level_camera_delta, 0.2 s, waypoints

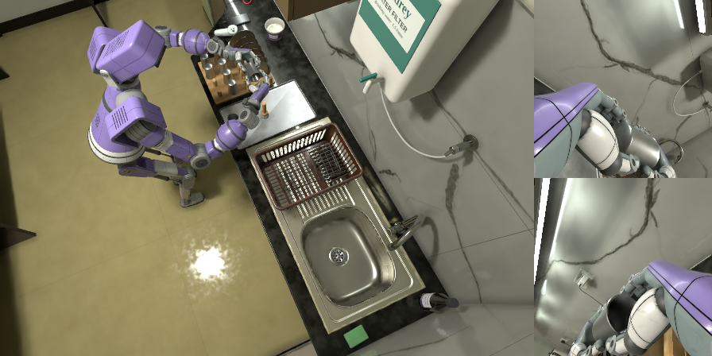R -84 1202 951, -38 0 92, 92 0 38, 48, tips 14 13 124, 24 76 126, 6 76 125, -10 43 56. L -102 1202 995, 39 0 -92, -92 0 -39, 40, tips 15 -17 124, 24 -72 126, 7 -73 125, -10 -42 56. Base. Camera 2293, -2 94 35, 100 2 0

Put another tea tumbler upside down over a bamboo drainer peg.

R500500500500500500502t500500500i500502500m500502500r500500500 L500500500500500500485t501485497i499507499m500509498r500500500 B500500500
